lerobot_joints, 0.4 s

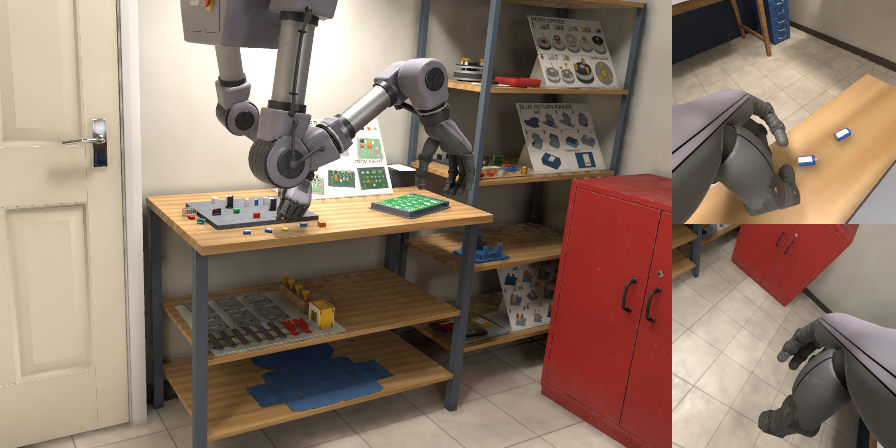R joints -15 3 140 0 -100 0, 313 -287 283, -21 -5 -98, 98 0 -21, 60, tips 15 9 125, 24 84 126, 5 84 125, -14 85 122, -36 84 110. L joints 8 14 65 31 -107 -105, 274 367 43, -37 28 -89, 34 93 16, 11, tips 15 -29 109, 23 -65 110, 5 -44 74, -11 -40 66, -27 -37 59. Torso joints 659. Base. Camera -538 -1322 564, 49 83 -27, 87 -50 6
{"right_j1.pos": -15.0, "right_j2.pos": 2.8, "right_j3.pos": 139.9, "right_j4.pos": -0.4, "right_j5.pos": -100.0, "right_j6.pos": -0.1, "right_grip.pos": 62, "right_thumb_x.pos": 15.3, "right_thumb_y.pos": 9.2, "right_thumb_z.pos": 124.6, "right_index_x.pos": 23.9, "right_index_y.pos": 84.2, "right_index_z.pos": 125.7, "right_middle_x.pos": 5.0, "right_middle_y.pos": 84.2, "right_middle_z.pos": 125.3, "right_ring_x.pos": -14.2, "right_ring_y.pos": 84.8, "right_ring_z.pos": 121.7, "right_little_x.pos": -35.9, "right_little_y.pos": 84.4, "right_little_z.pos": 109.5, "left_j1.pos": 8.2, "left_j2.pos": 14.2, "left_j3.pos": 65.3, "left_j4.pos": 31.4, "left_j5.pos": -107.0, "left_j6.pos": -105.2, "left_grip.pos": 11, "left_thumb_x.pos": 15.5, "left_thumb_y.pos": -28.5, "left_thumb_z.pos": 108.8, "left_index_x.pos": 22.5, "left_index_y.pos": -64.8, "left_index_z.pos": 109.7, "left_middle_x.pos": 5.0, "left_middle_y.pos": -43.6, "left_middle_z.pos": 74.2, "left_ring_x.pos": -11.3, "left_ring_y.pos": -40.2, "left_ring_z.pos": 66.0, "left_little_x.pos": -27.0, "left_little_y.pos": -37.4, "left_little_z.pos": 59.4, "t1.pos": 658.5, "forward.pos": 0.0, "left.pos": 0.0, "turn_left.pos": 0.0}

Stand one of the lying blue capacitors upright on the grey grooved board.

{"right_j1.pos": -14.9, "right_j2.pos": 2.6, "right_j3.pos": 139.9, "right_j4.pos": -0.5, "right_j5.pos": -100.0, "right_j6.pos": -0.2, "right_grip.pos": 63, "right_thumb_x.pos": 15.4, "right_thumb_y.pos": 8.8, "right_thumb_z.pos": 124.5, "right_index_x.pos": 24.0, "right_index_y.pos": 84.4, "right_index_z.pos": 125.7, "right_middle_x.pos": 5.0, "right_middle_y.pos": 83.7, "right_middle_z.pos": 125.3, "right_ring_x.pos": -14.6, "right_ring_y.pos": 85.5, "right_ring_z.pos": 121.7, "right_little_x.pos": -35.8, "right_little_y.pos": 84.3, "right_little_z.pos": 109.7, "left_j1.pos": 11.0, "left_j2.pos": 13.5, "left_j3.pos": 58.7, "left_j4.pos": 32.0, "left_j5.pos": -104.8, "left_j6.pos": -110.6, "left_grip.pos": 11, "left_thumb_x.pos": 15.6, "left_thumb_y.pos": -28.6, "left_thumb_z.pos": 108.9, "left_index_x.pos": 22.4, "left_index_y.pos": -64.9, "left_index_z.pos": 109.7, "left_middle_x.pos": 5.0, "left_middle_y.pos": -43.6, "left_middle_z.pos": 74.3, "left_ring_x.pos": -11.3, "left_ring_y.pos": -40.2, "left_ring_z.pos": 66.1, "left_little_x.pos": -27.0, "left_little_y.pos": -37.4, "left_little_z.pos": 59.5, "t1.pos": 658.5, "forward.pos": -0.2, "left.pos": 0.2, "turn_left.pos": 0.0}
